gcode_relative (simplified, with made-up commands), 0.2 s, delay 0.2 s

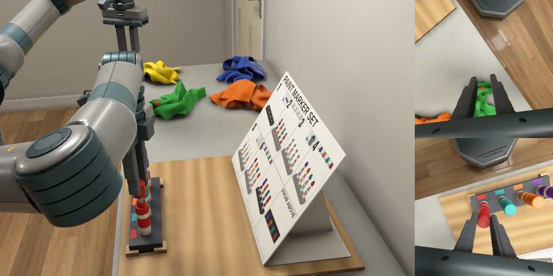R 454 -161 172, 0 0 -100, 45 89 0, 26. L 455 396 243, 0 0 -100, -87 50 0, 27. Camera 496 -974 746, 12 86 -50, 99 -16 -4

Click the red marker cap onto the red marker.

T1 G91 G1 X0.4 Y0.3 Z-4.2 A0.0 B0.0 C0.0 S0.0
